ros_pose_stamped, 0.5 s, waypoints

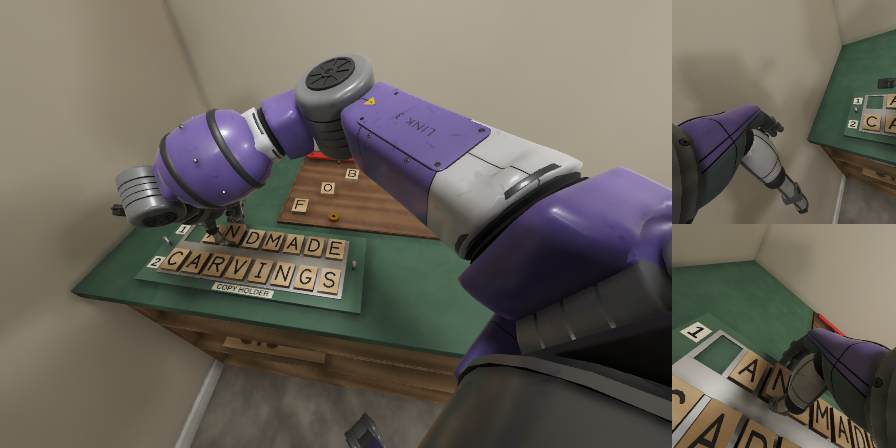R 582 -88 49, -2 -5 -100, 66 -75 2, 49, tips 14 15 124, 23 78 125, 6 78 125, -10 43 56. L 525 251 247, 0 0 -100, -100 0 0, 96, tips 15 12 123, 21 -106 124, 4 -106 125, -13 -107 122. Base. Head -40 47. Camera 152 -51 449, 52 -44 -73, -64 -76 0
right_pose: {position: {x: 0.5821, y: -0.0880, z: 0.0486}, orientation: {x: 0.936, y: 0.350, z: -0.018, w: 0.019}}
right_gripper: {position: 0.0487}
right_thumb: {thumb_x: 0.0142, thumb_y: 0.0146, thumb_z: 0.1244}
right_index: {index_x: 0.0233, index_y: 0.0781, index_z: 0.1252}
right_middle: {middle_x: 0.0060, middle_y: 0.0783, middle_z: 0.1254}
right_ring: {ring_x: -0.0099, ring_y: 0.0430, ring_z: 0.0558}
left_pose: {position: {x: 0.5251, y: 0.2510, z: 0.2471}, orientation: {x: 0.707, y: -0.707, z: -0.001, w: 0.001}}
left_gripper: {position: 0.0960}
left_thumb: {thumb_x: 0.0150, thumb_y: 0.0120, thumb_z: 0.1231}
left_index: {index_x: 0.0211, index_y: -0.1057, index_z: 0.1242}
left_middle: {middle_x: 0.0040, middle_y: -0.1062, middle_z: 0.1253}
left_ring: {ring_x: -0.0126, ring_y: -0.1069, ring_z: 0.1215}
base: {forward: 0.0000, left: 0.0000, turn_left: 0.000}
head: {pan: -0.701, tilt: 0.822}

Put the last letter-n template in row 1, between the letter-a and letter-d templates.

right_pose: {position: {x: 0.5820, y: -0.0881, z: 0.0383}, orientation: {x: 0.936, y: 0.350, z: -0.018, w: 0.019}}
right_gripper: {position: 0.0337}
right_thumb: {thumb_x: 0.0161, thumb_y: 0.0357, thumb_z: 0.1206}
right_index: {index_x: 0.0226, index_y: 0.0680, index_z: 0.1242}
right_middle: {middle_x: 0.0058, middle_y: 0.0680, middle_z: 0.1232}
right_ring: {ring_x: -0.0099, ring_y: 0.0431, ring_z: 0.0558}
left_pose: {position: {x: 0.5252, y: 0.2511, z: 0.2471}, orientation: {x: 0.707, y: -0.707, z: -0.001, w: 0.001}}
base: {forward: 0.0001, left: 0.0001, turn_left: 0.000}
